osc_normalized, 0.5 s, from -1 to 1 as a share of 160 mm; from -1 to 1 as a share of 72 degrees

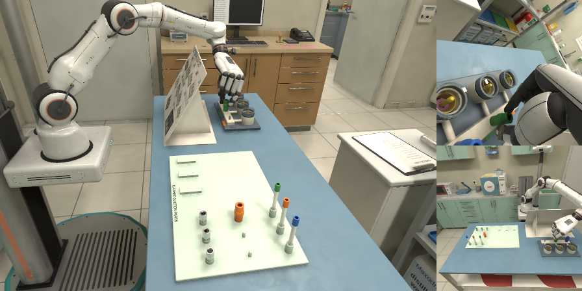R 670 170 77, -22 -18 -96, 51 -86 5, 13, tips 22 42 177, 22 87 178, 9 63 89, -14 61 80, -31 59 72. Base. Camera 440 -939 541, 15 84 -52, 99 -16 4

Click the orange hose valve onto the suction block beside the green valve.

[0.002, 0.002, 0.043, 0.000, 0.000, 0.000, 0.74, -0.007, -0.001, 0.000, -0.001, 0.022, 0.000, -0.005, -0.004, 0.063, 0.001, -0.014, 0.057, 0.002, -0.013, 0.042, 0.000, 0.000, 0.000]
